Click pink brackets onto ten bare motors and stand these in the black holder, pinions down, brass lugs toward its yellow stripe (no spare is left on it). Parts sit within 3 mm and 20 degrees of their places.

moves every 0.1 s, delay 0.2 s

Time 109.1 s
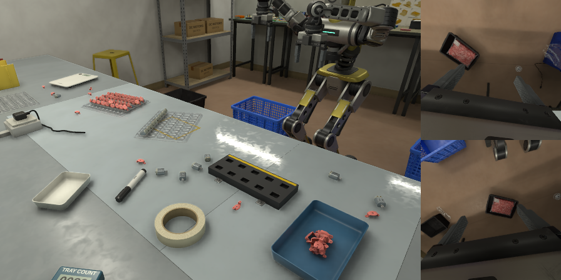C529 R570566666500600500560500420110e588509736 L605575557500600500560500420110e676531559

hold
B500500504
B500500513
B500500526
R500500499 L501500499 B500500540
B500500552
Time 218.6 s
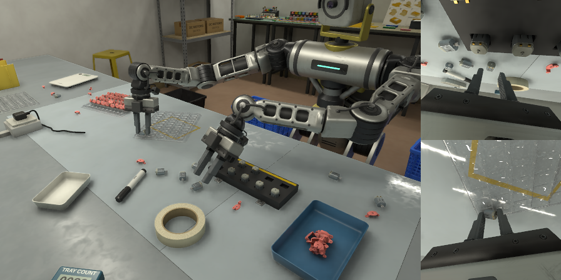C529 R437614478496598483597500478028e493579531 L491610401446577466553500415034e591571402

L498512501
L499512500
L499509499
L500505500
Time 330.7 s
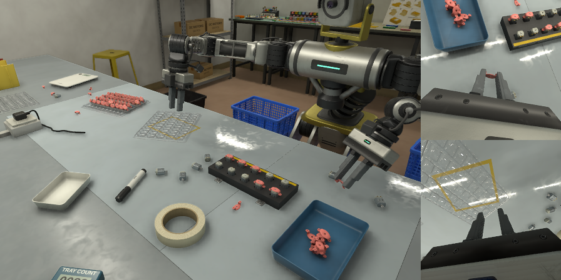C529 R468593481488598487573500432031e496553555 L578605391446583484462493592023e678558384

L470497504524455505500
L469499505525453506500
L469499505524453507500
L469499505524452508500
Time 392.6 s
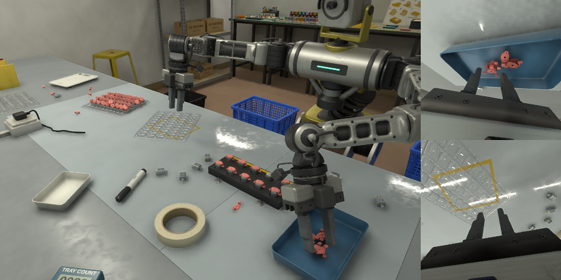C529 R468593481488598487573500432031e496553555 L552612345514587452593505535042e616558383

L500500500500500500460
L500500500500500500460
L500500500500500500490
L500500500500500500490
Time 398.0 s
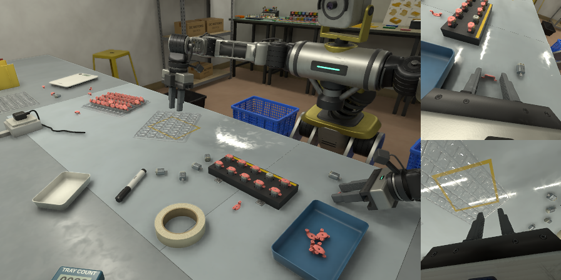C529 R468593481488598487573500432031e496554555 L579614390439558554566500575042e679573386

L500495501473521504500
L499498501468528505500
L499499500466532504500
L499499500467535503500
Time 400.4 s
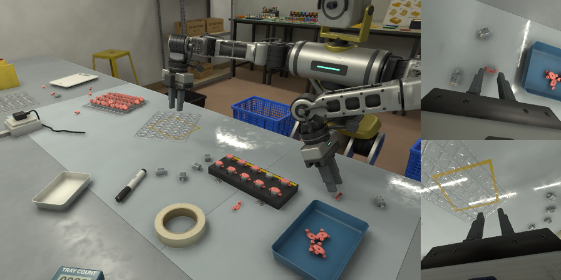C529 R468593481488598487573500432031e496553555 L578611391539587468436500423030e620541383

hold
L501503499500501500500
L503506497500503500500
L505509496500504500500
L506510496500504500500
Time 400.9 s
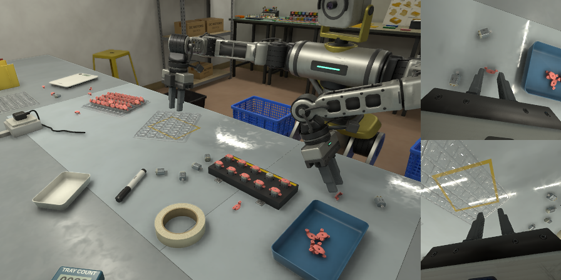C529 R468593481488598487573500432031e496553555 L578612391538586467435500424030e621542382

L505509496
L502507498
L500504499
hold
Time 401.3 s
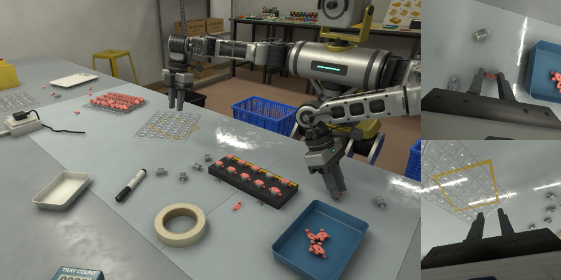C529 R468593481488598487573500432031e496553555 L580616389537586466432500427030e622544381

hold
L500500500500500500470
hold
hold
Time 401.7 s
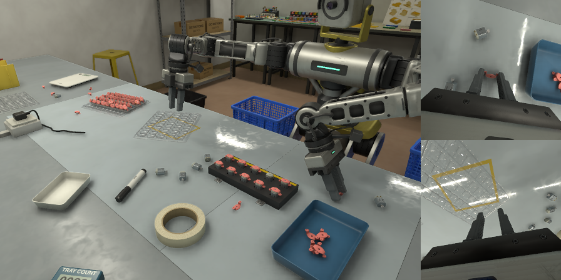C529 R468593481488598487573500432031e496553555 L580616389537586466432500427024e622544381

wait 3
L500498500
L500494500
L500486500
L499478500499499501500
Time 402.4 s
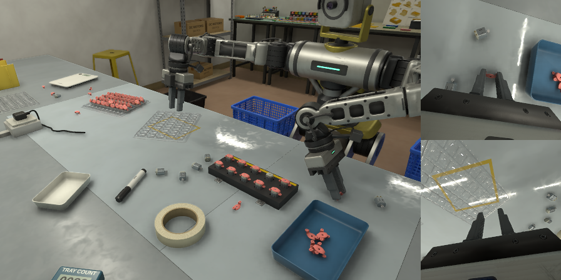C529 R468593481488598487573500432031e496553555 L580615389537586466432500427023e623543381

L494475502497494506500
L486477504495488512500
L475485507492480520500
L466492509490472527500e494493504
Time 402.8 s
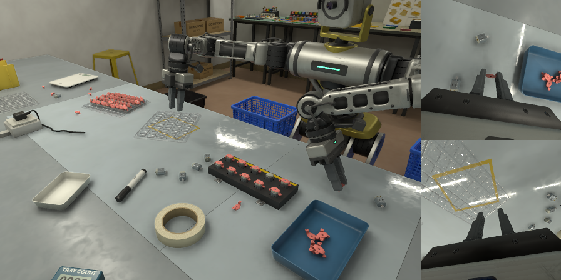C529 R468593481488598487573500432031e496553555 L577605390532588465439491421023e624539382

L461496510491468532500e492496504
L460497511494466534500e494500502
L460499511497465535500e494503501
L460499511500465535500
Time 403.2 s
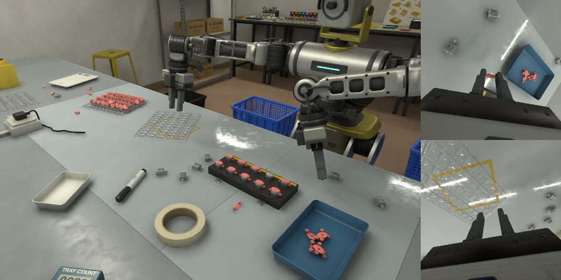C529 R468593481488598487573500432031e496554555 L564603393511592463481465408023e621537383

L459498511503465535500
L460499511506466534500
L466502509508471530500
L473506508508477524500
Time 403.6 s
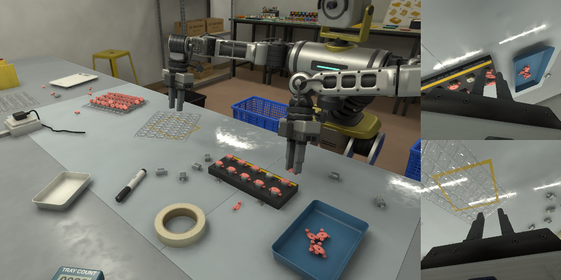C529 R468593481488598487573500432031e496553555 L546602398483591463546474415023e617541384

L483511505505485516500
L492514502502493508500e497508500
L498511500
L499505500
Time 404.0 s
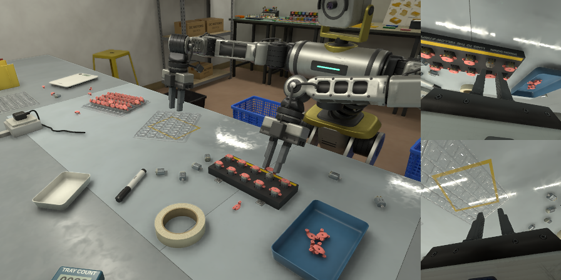C529 R468593481488598487573500432031e496554555 L536605401467587463573499431023e615546384

L500503500
hold
hold
hold
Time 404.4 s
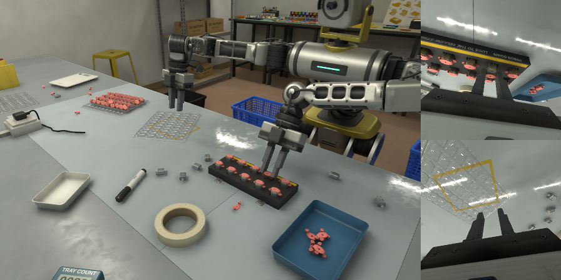C529 R468593481488598487573500432031e496554555 L536608401466586463573500432023e615547384

hold
L501499501
L502499501
L503499503
L503500504
L503500504
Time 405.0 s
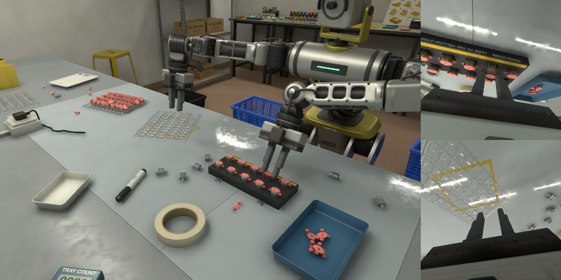C529 R468593481488598487573500432031e496554555 L537608402466587463573500432023e615547384

L503501503
L502503502
L501504501
L500504500
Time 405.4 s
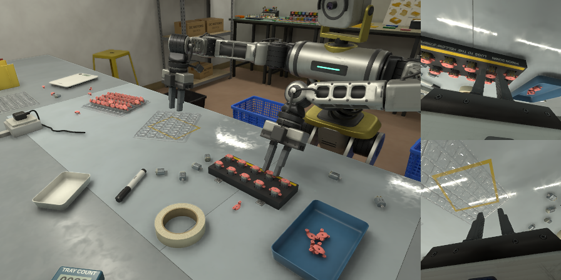C529 R468593481488598487573500432031e496554555 L538608403466586463573500432023e615547384

L500503500
hold
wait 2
L499505499
L499507499
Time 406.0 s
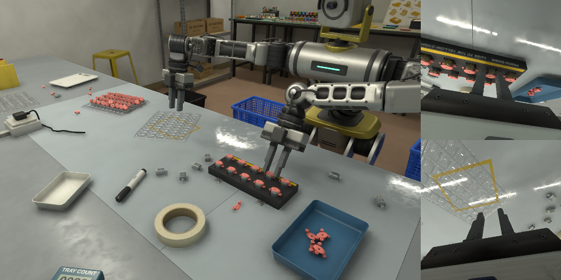C529 R468593481488598487573500432031e496554555 L538609403466586463573500432023e615547384

L499511498
L499515498501500499500
L499517498
L498519497
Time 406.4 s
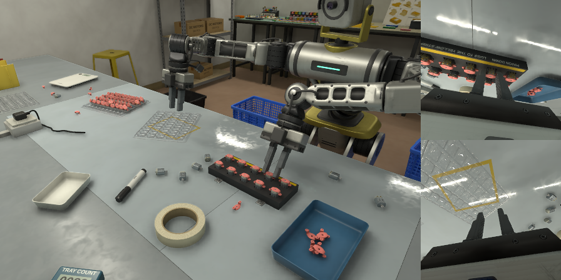C529 R468592481488598487573500432031e496554555 L538609403465586462573500432023e615548384

hold
hold
hold
L499517498
L499514498
